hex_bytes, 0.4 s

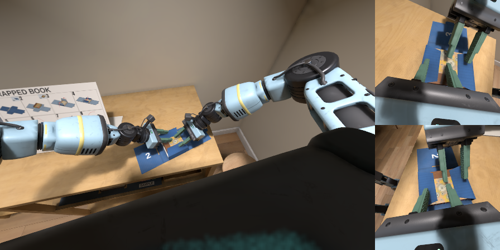R -42 528 313, -71 65 -27, -47 -15 87, 42. L -100 532 340, 66 65 38, 47 4 -88, 40. Base. Camera 572, 0 79 61, 100 0 0

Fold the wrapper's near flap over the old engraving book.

7E88DD7FA8507F7859297800800800800800800A31800800800
